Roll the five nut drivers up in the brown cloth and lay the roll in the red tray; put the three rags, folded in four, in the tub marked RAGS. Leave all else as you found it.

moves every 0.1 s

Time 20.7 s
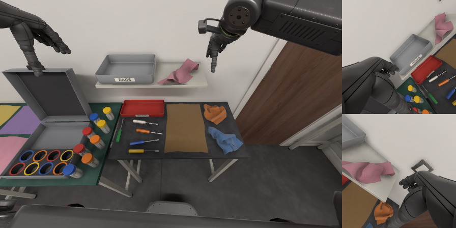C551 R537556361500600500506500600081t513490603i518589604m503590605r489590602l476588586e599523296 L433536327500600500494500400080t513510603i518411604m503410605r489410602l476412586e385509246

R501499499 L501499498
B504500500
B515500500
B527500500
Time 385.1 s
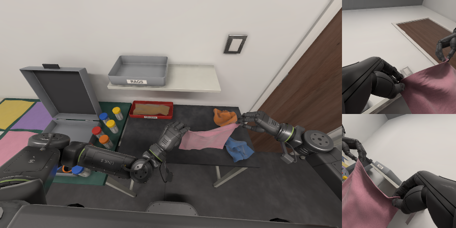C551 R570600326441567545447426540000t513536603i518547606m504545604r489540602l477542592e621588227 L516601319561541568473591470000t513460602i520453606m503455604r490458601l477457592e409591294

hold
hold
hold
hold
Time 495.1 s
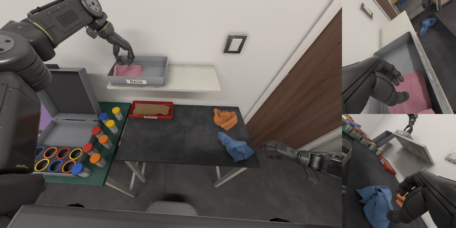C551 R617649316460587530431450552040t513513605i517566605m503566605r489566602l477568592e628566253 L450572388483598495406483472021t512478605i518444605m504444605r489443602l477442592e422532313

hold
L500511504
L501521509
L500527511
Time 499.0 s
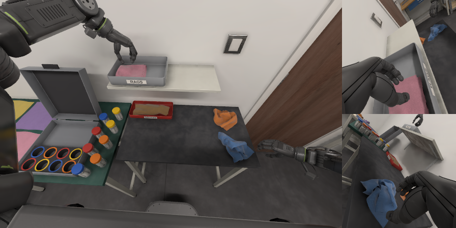C551 R620654319469592522423462551043t513512605i517567605m503567605r489568602l477570592e627567257 L456567382496600500406496465025t512480605i518442605m504441605r489441602l477440592e414526308

R506515512492493484500t500498500i500502500m500501500r500501500l500501500 L501485457507492481500t500502500i500498500m500499500r500498500l500498500e443499458
R506516512491493484500m500501500r500501500l500501500 L504489459507492481500m500499500
R505516511491493484500t500498500i500502500m500502500r500502500l500502500 L505494462506492481500t500502500i500498500m500498500r500498500l500498500
R504515510491493484500 L506497464505491482500
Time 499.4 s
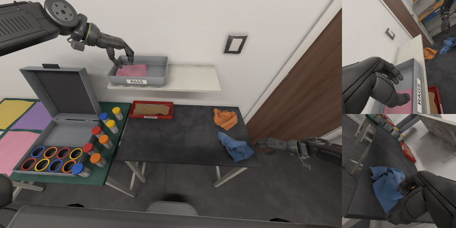C551 R623660323486599509413483547047t512510605i517569605m503569605r489569602l477571592e625568265 L458563369517598510412520456029t512481605i518440605m504440605r489439602l477438592e395526293

R502514507491493484500t500498500m500502500r500502500 L507502466503489483500t500502500i500498500m500498500r500498500l500498500
R501513506491493484500i500501500l500501500 L509508467500488483500
R500513504493494486500 L512515468499487483500t501503500i500498500m500497500r500498500l500497500e480512474
R500513503495496489500 L514521469499487483500t501502500m500499500l500499500e483513476
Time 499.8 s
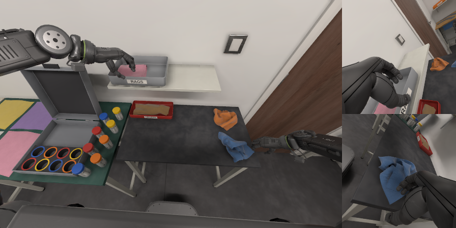C551 R624665325503600499408504540049t512508605i517570605m503570605r489571602l477573592e622569272 L463566358534593516426537444033t512484605i518438605m504437605r489437602l477435592e385532281

R500513501497497492500 L515525470499486484500t500503500i500497500m500497500r500498500l500497500e486515480
R499513500498498494500 L516529471499486485500i500499500m500499500l500499500e489513484
R498511499498499496500 L516527475499488486500t500503500i500497500m500497500r500497500l500497500e494508491
R498509499499500497500 L516524477499492487500
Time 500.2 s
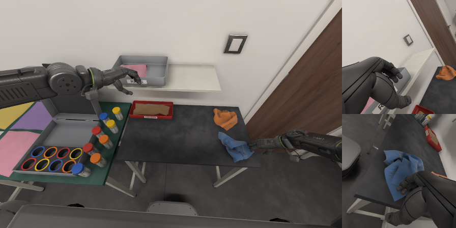C551 R624670326510599496408511538049t512508605i517570605m503570605r489571602l477573592e619570275 L468576349547585522445548432038t512486605i518435605m503435605r489435602l477433592e381535275

R498508499499500497500 L515521480499494489500
R498506498 L513523482499493490500t500502500i500498500m500498500r501498500l500498500
R499503496e498501502 L511525484499490489500m500499500e496544496
R501501494500502499500e502501495 L511527483499488488500t500502500m500498500
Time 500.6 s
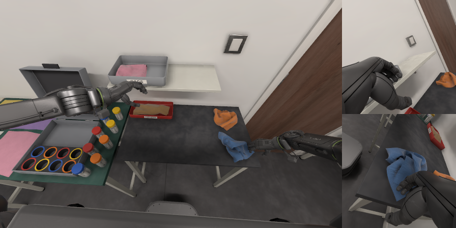C551 R624672325512599495408513538049t512508605i517570605m503570605r489571602l477573592e619571276 L474585343555579526458553427042t512488605i518433605m503433605r490432602l477431592e379549273

R501501490500504500500e505499491 L513529482499488486500i500499500r500499500l500499500
R501501487500506500500e508497486 L514530482499488484500i500499500r500499500
R500501484501509502500m500501501e510497483 L514530482496490483500t500501500
R499501483502510503500i501501501e511498480 L514530483493492482500t500501500i500499500m500499500r500499500l500499500
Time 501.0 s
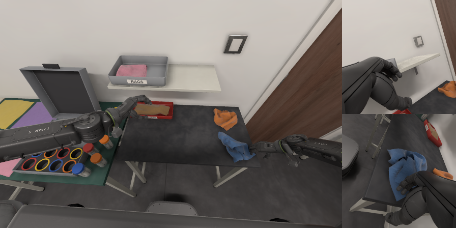C551 R624672321511599495412512546049t512508605i517570605m503570605r489571602l477573592e622570272 L479595337566569532479557420045t512489605i518432605m503432605r490432602l477430592e380563272

R498502481503512506500e510500479 L513531484491494482500
R497503481504513508500 L512531484491495482500t500501500i500499500r500499500
R496505480506514510500m501501500 L512531485491496482500
R496505480508513512500 L512531485491496482500t500501500m500499500r500499500l500499500
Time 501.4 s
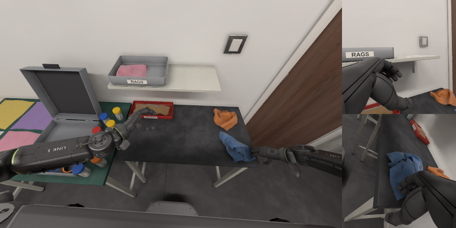C551 R622673315500600500420500560050t512508605i518571606m503571605r489571602l477573592e625570263 L484606332578556529496550414046t512490605i518431605m503431605r490431602l477429592e382575271

R495506481510513513500i500499500 L511532486490496482500e512533494
R495506482511514513500 L511532487490495482500t500501500i500499500e513532493
R494506483512513513500 L511533488490495482500e514532492
R494506484513512512500 L511532489491496482500r500499500e517535487
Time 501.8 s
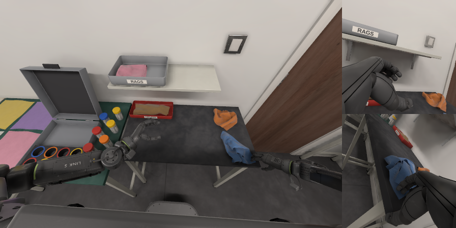C551 R620674310485598515432479570051t512508605i518571606m504572605r489571602l477573592e626574255 L488617328587540528512538408048t512491605i518430605m503430605r490430602l477428592e387586268

R494506485513511511500i500499499 L512529490492497483500e522548465
R494506487512510510500m500498501 L512525491493497485500e535563435
R494505488512509509500 L512522493493497486500t500501500i500499500m500499500l500499500e560573407
R495505490511507508500i500499500m500497500 L507521496494496488500e595571390
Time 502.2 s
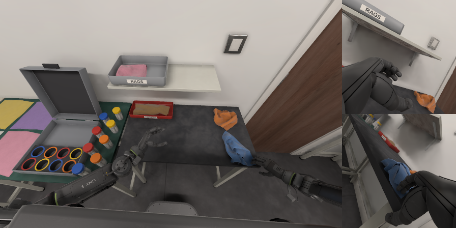C551 R617676306476592532444460573051t512508605i518570605m504572606r489571602l477573592e626579250 L495625325593525527520527406049t512491605i518430605m503430605r490429602l477427592e399607249

R496505491510506508500 L497526496493495490500e607551400
R496505493510505507500 L494528495493494492500e591527430
R495505493512506508500m500497500 L496519495495496493500e554510465
R494506493514507509500i500500501
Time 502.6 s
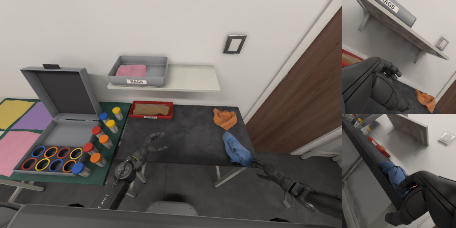C551 R615678304469583546454445570051t512508605i518571605m503572606r489571602l477573592e622586249 L493633325594518530527518405050t512492605i518430605m503429605r490429602l477427592e429621222

R493506493516508510500m500496500
R493506493516507509500
R496504494512505506500
Ri500499499m500497499
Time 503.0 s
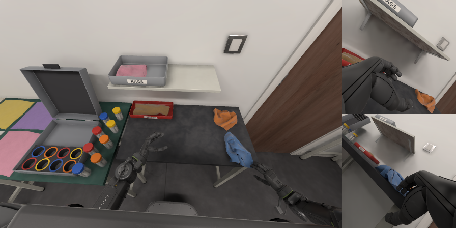C551 R614679302465571561466430562050t512508605i518571606m503571606r489571602l477573592e616597247 L494633324594517530527517405050t512492605i518429605m503429605r490429602l477427592e431621221

hold
Rm500497499
R499500500
hold
Rm500497500
L500500500
L500500501
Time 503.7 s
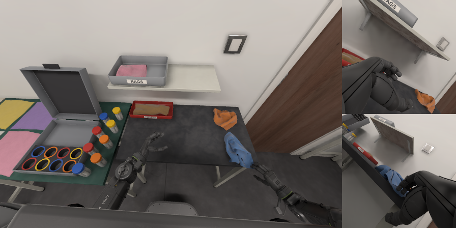C551 R614679303466570562466429562050t512508605i518570605m503571605r489571602l477573592e614598247 L494633325594517530527517405050t512492605i518429605m503429605r490429602l477427592e431621222

L500500501
hold
hold
R499500498501499500500
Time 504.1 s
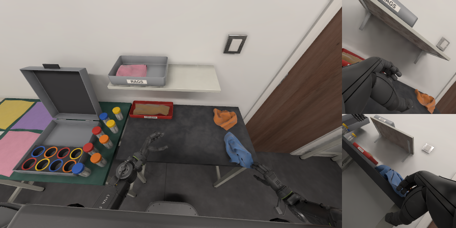C551 R614679302466570562466429562050t512508605i518570605m503571605r489571602l477573592e614598247 L494633325594517530527517405050t512492605i518430605m503429605r490429602l477427592e431621222

R499501497502498501500e493509498
R497501498503497502500m500497501e489514493
R499500496t500503500i500497500m500496500r500497500l500498500e489514488
R500498497t500504500m500499500r500494500l500494500e495507488
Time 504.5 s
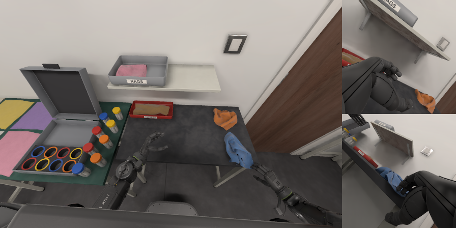C551 R614679302462568563466427558048t513509605i518569605m503570605r489569602l477571592e612602245 L494633325594517530527517405050t512492605i518429605m503429605r490429602l477427592e431621222

R500496499500499500500t501510499i500494500m500497499l500494500
R498494502t500503500m500495500l500498500
R497493504t500504500i500495500m500495500r500496500l500497500
R497492504t499503500i500496500m500495500r500495500l500497500 L499500500
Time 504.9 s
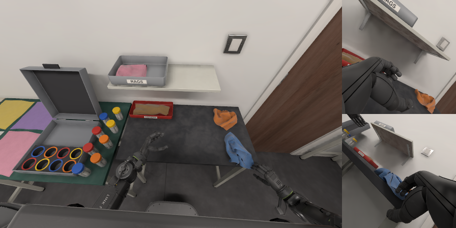C551 R613677302462568563465427558038t513515604i518564605m503566605r489564602l477567592e613601242 L494633325594517530527517405050t512492605i518430605m503429605r490429602l477427592e431621222

R497493504t500504500i500496500m500493500l500494500
R497494504t500504500i500496500m500495500r500495500l500497500
R497494504t500506500i500494500m500494500r500495500l500495500
R497494504t500509500i500493500m500495500
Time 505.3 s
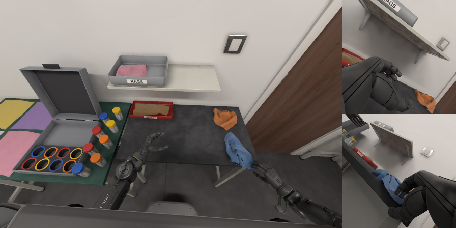C551 R612675304462568563465427558025t513521604i518557605m503558605r489557602l477561592e615598242 L494633325594517530527517405050t512492605i518430605m503429605r490429602l477427592e431621222

R497495504t500506500m500493500r500494500l500494500
R497496504t500506500i500496500m500490500l500490500
R497496504i500496500m500495500r500495500l500495500
R497496504t500504500i500496500m500495500r500495500l500494500
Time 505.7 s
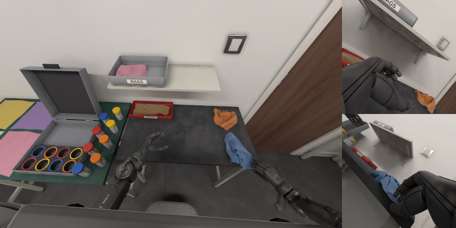C551 R612674306462568563465427558011t513527604i518552605m503550605r489552602l477552592e616597242 L494633325594517530527517405050t512492605i518430605m503429605r490429602l477427592e431621222

Rt500504500i500496500m500495500r500495500l500494500
Rt500504500i500496500r500495500
Rt500504500i500496500m500495500r500495500l500494499
R499499500t500505500i500496500m500495500r500495500l500494499
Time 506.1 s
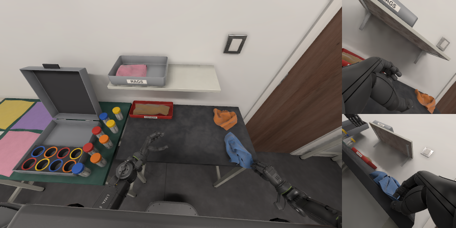C551 R611674306462568563465427558001t513532605i518547605m503545606r489545602l477545592e616596242 L494633325594517530527517405050t512492605i518430605m503429605r490429602l477427592e431621222

Rt500505500i500495500m500495500r500495500l500494500
Rt500506500i500495500m500494499r500495500l500495500
Rt500508499i500495499m500494499r500495500
Ri500494499m500497499
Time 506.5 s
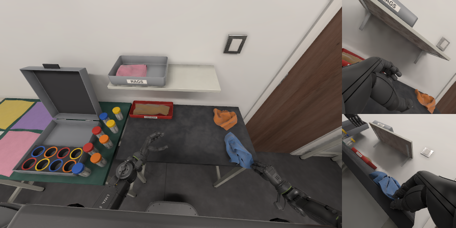C551 R612673306462568563465427558000t513532606i518544606m502543607r489539602l477540592e616596242 L494633325594517530527517405050t512492605i518430605m503429605r490429602l477427592e431621222

Rt500511497m501495498
Rt501520493i499492497m501493496
Rt502527489i498488495m502490495
Rt503529487i498487494m501489494
R498492502
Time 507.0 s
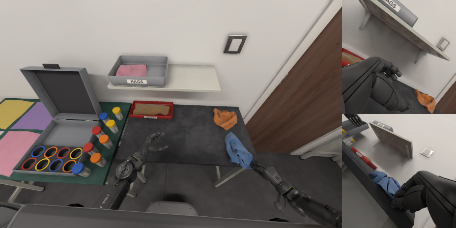C551 R612673307462568563465427558000t512535605i517542605m501544607r489538602l477540592e616596242 L494633325594517530527517405050t512492605i518430605m503429605r490429602l477427592e431621222

R496483505500499500500
R494474508500498500500t503522490i500488495m503492496
R492469509500497500500t503521491
R490465510501497500500t503522490
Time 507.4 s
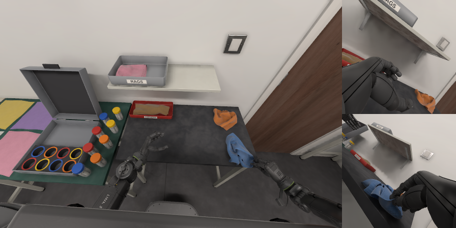C551 R609665309461568562464427558000t513539605i523541605m503542606r489538602l477540592e621588240 L494633325594517530527517405050t512492605i518430605m503429605r490429602l477427592e431621222

R488463511501497501500t502524489i494489495m502491495
R485460512502497502500m501490495
R482458513503496502500
R479455514503496502500
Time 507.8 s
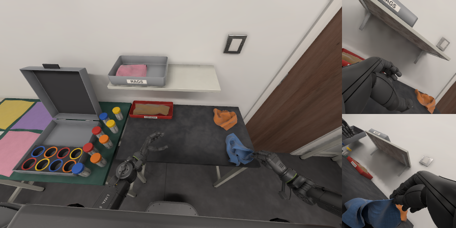C551 R604650314458566562463425555000t515540604i522542605m506543608r489538602l477540592e627577239 L494633325594517530527517405050t512492605i518429605m503429605r490429602l477427592e431621222

R476453514503496502500
R473452513503497502500
R471451512503497502500
R471452510503496503500
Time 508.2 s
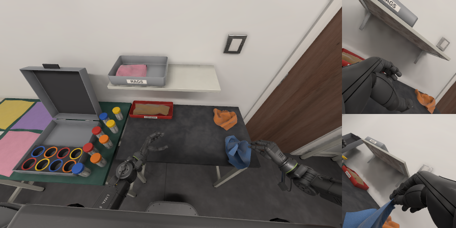C551 R595633319454564562462423551000t514540604i522542605m506543608r489538602l477540592e630566239 L494633325594517530527517405050t512492605i518429605m503429605r490429602l477427592e431621222

R470453508504496503500
R469455505504496503500
R468455504503497502500
R467455503503497502500
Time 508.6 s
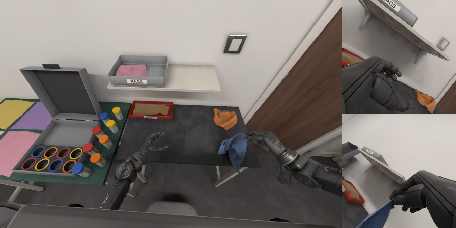C551 R584617321450560562462420547000t514540604i522542605m506543608r489538602l477540592e632556239 L494633325594517530527517405050t512492605i518430605m503429605r490429602l477427592e431621222

R466454503503497503500
R465455503503496503500
R464456503503496503500
R464459503503497503500
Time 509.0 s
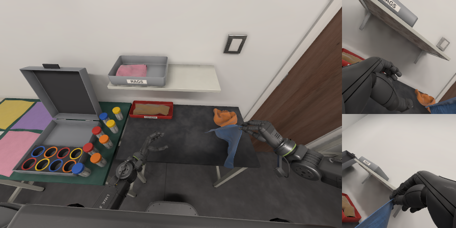C551 R571601323446556562463417543000t514540604i522542605m506543608r489538602l477540592e632549239 L494633325594517530527517405050t512492605i518430605m503429605r490429602l477427592e431621222

R464463503503497502500
R466467503503497502500
R467471503503497502500
R469475503503498503500
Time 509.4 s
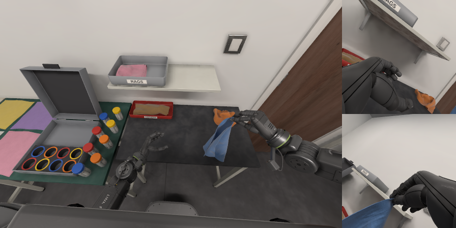C551 R559590324443553562464415539000t514540604i522542605m506543608r489538602l477540592e632548239 L494633325594517530527517405050t512492605i518430605m503429605r490429602l477427592e431621222

R470479502
R471482502502500502500t501520491i494489495
R472485501502500502500t501518492i494490496m498489495
R479489501t500516493i495490496m498490495
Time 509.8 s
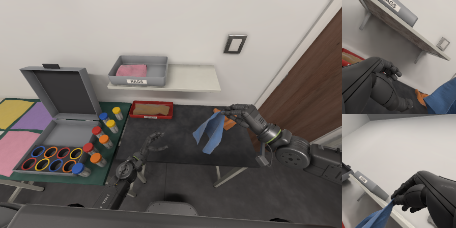C551 R549584325441550563466414537000t512540604i519544606m502543608r489538602l477540592e632554241 L494633325594517530527517405050t512492605i518430605m503429605r490429602l477427592e431621222

Rt501510497i497491497m500491496
hold
Rt502511496
hold
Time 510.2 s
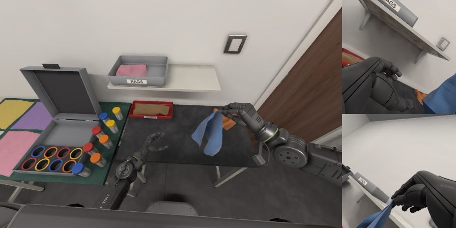C551 R548583326441550563466413537000t512539605i518544606m504543608r489538602l477540592e632557242 L494633325594517530527517405050t512492605i518429605m503429605r490429602l477427592e431621222

hold
Ri499490497
hold
hold
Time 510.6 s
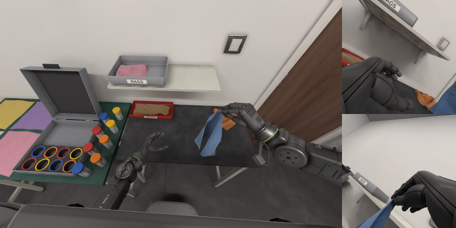C551 R548583326441550563466413537000t513539605i519544606m504543608r489538602l477540592e632557241 L494633325594517530527517405050t512492605i518429605m503429605r490429602l477427592e431621222

Rt501512496
hold
hold
hold
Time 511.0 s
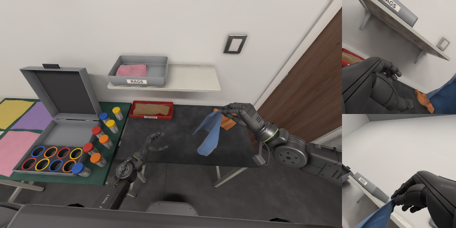C551 R548583326441550563466413537000t513539605i519544606m504543608r489538602l477540592e632557242 L494633325594517530527517405050t512492605i518430605m503429605r490429602l477427592e431621222

hold
hold
hold
hold
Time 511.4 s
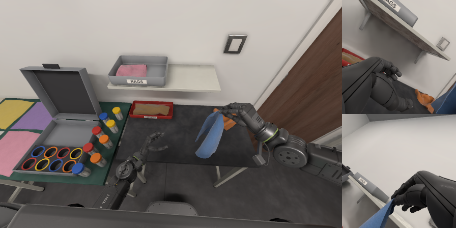C551 R548583326441550563466413537000t513539605i519544606m504543608r489538602l477540592e632557242 L494633325594517530527517405050t512492605i518429605m503429605r490429602l477427592e431621222

hold
hold
hold
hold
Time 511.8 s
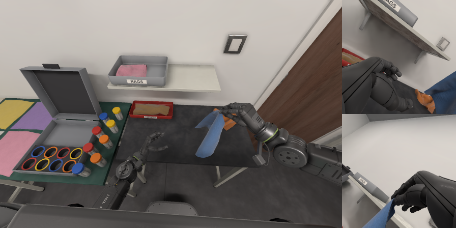C551 R548583326441550563466413537000t513539605i519544606m504543608r489538602l477540592e632557242 L494633325594517530527517405050t512492605i518430605m503429605r490429602l477427592e431621222

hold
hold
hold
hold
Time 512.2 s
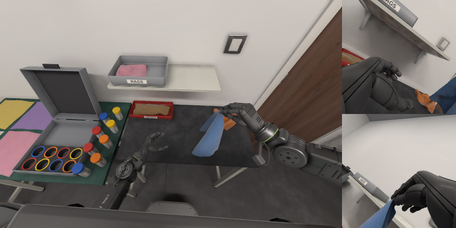C551 R548583326441550563466413537000t513539605i519544606m504543608r489538602l477540592e632557242 L494633325594517530527517405050t512492605i518430605m503429605r490429602l477427592e431621222

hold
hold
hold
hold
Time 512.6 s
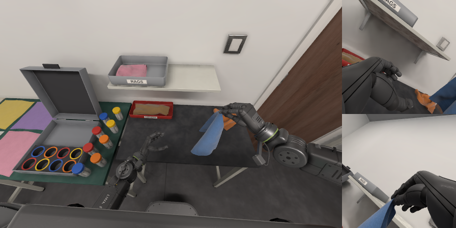C551 R548583326441550563466413537000t513539605i519544606m504543608r489538602l477540592e632557242 L494633325594517530527517405050t512492605i518429605m503429605r490429602l477427592e431621222

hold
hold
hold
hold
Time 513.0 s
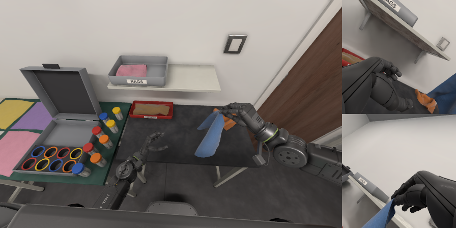C551 R548583326441550563466413537000t513539605i519544606m504543608r489538602l477540592e632557242 L494633325594517530527517405050t512492605i518430605m503429605r490429602l477427592e431621222

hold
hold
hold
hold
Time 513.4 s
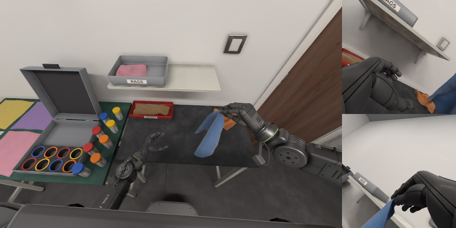C551 R548583326441550563466413537000t513539605i519544606m504543608r489538602l477540592e632557242 L494633325594517530527517405050t512492605i518430605m503429605r490429602l477427592e431621222

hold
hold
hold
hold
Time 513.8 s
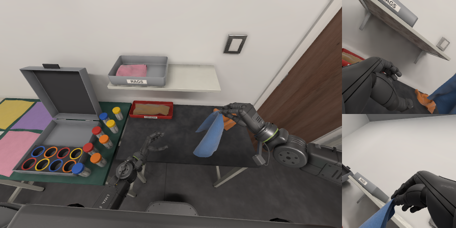C551 R548583326441550563466413537000t513539605i519544606m504543608r489538602l477540592e632557242 L494633325594517530527517405050t512492605i518430605m503429605r490429602l477427592e431621222

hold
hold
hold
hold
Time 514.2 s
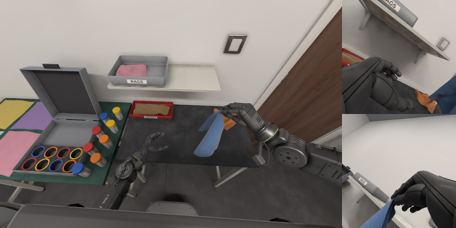C551 R548583326441550563466413537000t513539605i519544606m504543608r489538602l477540592e632557242 L494633325594517530527517405050t512492605i518429605m503429605r490429602l477427592e431621222

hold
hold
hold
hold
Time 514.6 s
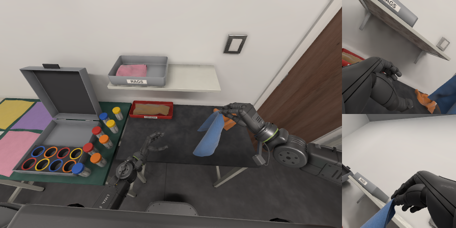C551 R548583326441550563466413537000t513539605i519544606m504543608r489538602l477540592e632557242 L494633325594517530527517405050t512492605i518430605m503429605r490429602l477427592e431621222

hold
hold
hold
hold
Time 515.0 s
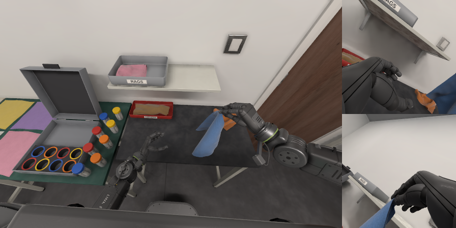C551 R548583326441550563466413537000t513539605i519544606m504543608r489538602l477540592e632557242 L494633325594517530527517405050t512492605i518429605m503429605r490429602l477427592e431621222

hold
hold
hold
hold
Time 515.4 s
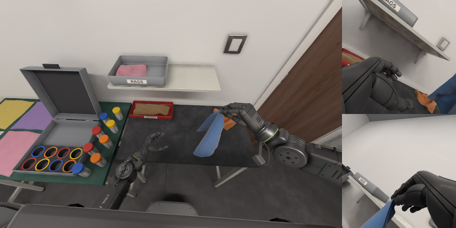C551 R548583326441550563466413537000t513539605i519544606m504543608r489538602l477540592e632557242 L494633325594517530527517405050t512492605i518429605m503429605r490429602l477427592e431621222

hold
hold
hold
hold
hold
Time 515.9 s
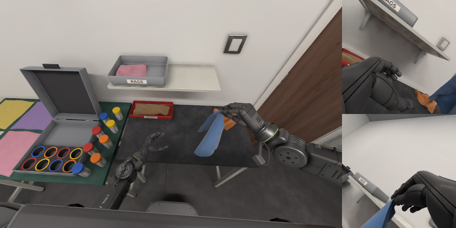C551 R548583326441550563466413537000t513539605i519544606m504543608r489538602l477540592e632557242 L494633325594517530527517405050t512492605i518430605m503429605r490429602l477427592e431621222

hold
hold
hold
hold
